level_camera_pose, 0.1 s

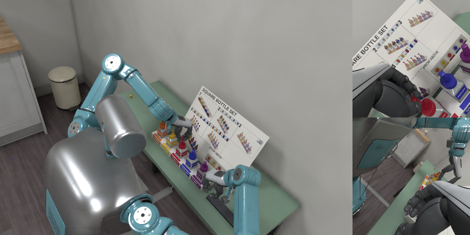R 189 940 653, 0 100 0, -61 -1 79, 21, tips 15 29 124, 24 65 125, 7 65 126. L 86 946 940, 2 100 2, -90 3 -44, 4, tips 15 -37 123, 24 -55 125, 6 -56 124. Base. Camera 1092, 4 66 75, 100 -6 0
R547735413500600500439499579021t500500500i500500500m500500500 L522736485502600502410503456004t500500500i500500500m500500500 B500500500

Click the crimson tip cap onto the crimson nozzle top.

R547735413500600500439499579022t500501500 L522737485505600503411506456000t501491497i499504499m501504498
